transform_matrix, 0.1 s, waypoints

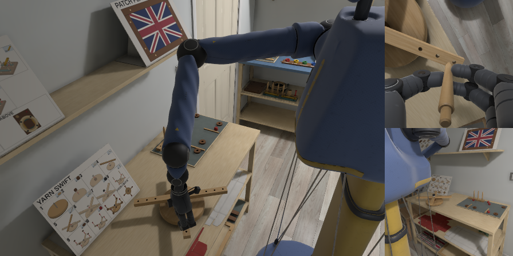R 561 328 147, 0 -1 -100, -68 73 -1, 3, tips 0 -15 159, 15 12 161, -15 9 160. Base. Camera 282 994 1112, 25 -78 -58, -96 -28 -4
matrix: -0.734 -0.679 -0.001 0.561 -0.679 0.734 -0.013 0.328 0.009 -0.009 -1.000 0.147; gripper: 0.003; thumb: 0.000 -0.015 0.159; index: 0.015 0.012 0.161; middle: -0.015 0.009 0.160
base: 0.000 0.000 0.000

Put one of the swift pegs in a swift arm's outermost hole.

matrix: -0.707 -0.707 0.001 0.552 -0.707 0.707 -0.005 0.339 0.003 -0.004 -1.000 0.145; gripper: 0.001; thumb: 0.000 -0.014 0.158; index: 0.015 0.008 0.159; middle: -0.015 0.009 0.159
base: 0.000 0.001 0.001
